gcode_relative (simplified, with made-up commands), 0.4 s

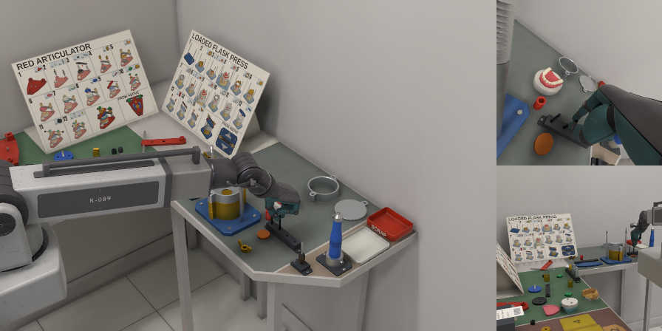R 702 -104 910, 0 0 -100, 100 -7 0, 0, tips 20 39 122, 20 55 121, 6 36 87, -9 32 78, -18 32 70. Base. Camera -122 -1188 2029, 45 68 -57, 83 -56 -1

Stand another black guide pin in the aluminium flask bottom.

G91 G1 X-1.3 Y9.3 Z44.8 A0.0 B-0.1 C-2.5 S0.0
